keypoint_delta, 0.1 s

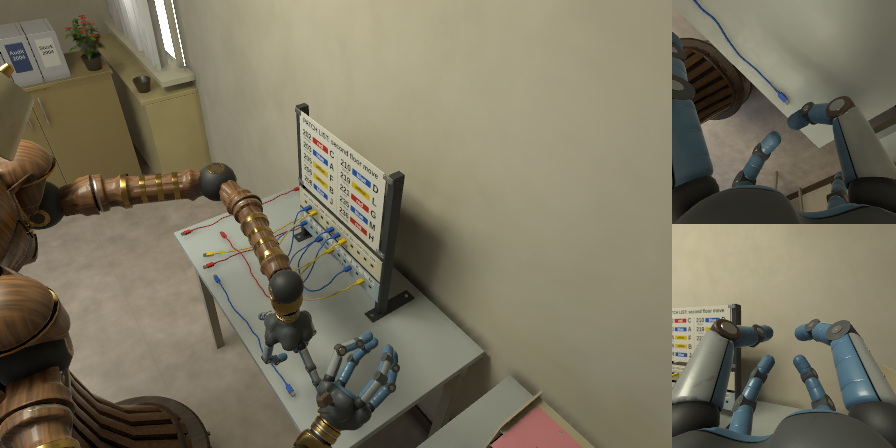R 105 853 579, 57 -45 69, 75 62 -21, 50, tips 0 -35 179, 35 0 179, 0 35 179, -35 0 179. L -108 1106 730, -2 100 1, 79 1 61, 20, tips 0 20 163, 146 0 157, 0 -20 163, -144 0 160. Base. Camera 2049, 1 65 76, 100 -2 0

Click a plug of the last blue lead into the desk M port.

R504493495507507501498504502t500501500i500500500m500500500r500500500 L505545491501500494506500503t500499500i500500500m500499501r497500497 B500500500
